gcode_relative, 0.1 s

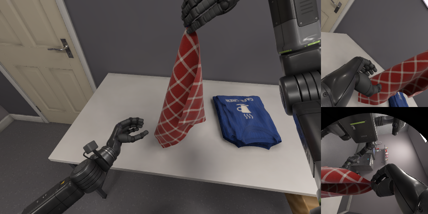R 452 -99 1375, 25 67 -69, -85 50 17, 0, tips 16 48 121, 21 58 125, 4 56 124, -12 53 122, -28 55 109. L 411 46 1047, 36 -93 -12, -93 -36 0, 38, tips 15 -21 124, 21 -74 125, 4 -74 125, -12 -74 122, -28 -77 109. Base. Head -3 45. Camera 73 -4 1486, 71 -4 -70, -5 -100 0

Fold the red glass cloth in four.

T2 G91 G1 X-8.7 Y-7.8 Z5.2 A-0.1 B-0.1 C1.0 S38.4
